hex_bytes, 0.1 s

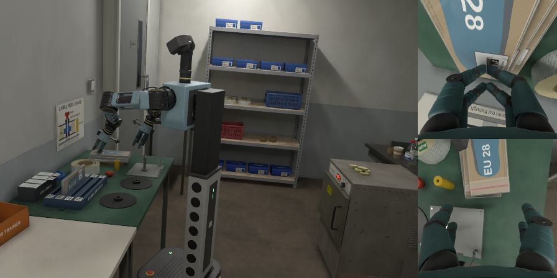R -387 591 2061, -37 92 -13, -1 14 99, 112, tips 19 -66 131, 19 66 131, -19 67 131, -19 -66 131. L -631 634 2022, -50 86 11, 10 18 -98, 0, tips 17 5 129, 19 -8 132, -19 -7 131, -19 5 131. Base. Camera 1533, 2 25 97, 100 -8 0

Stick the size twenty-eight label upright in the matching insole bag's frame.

80080080080080080000080080080080080080080080080080080080080781080E84C8057D5FFF7F980F7FF8007CA81B8007CD813800827814800800800
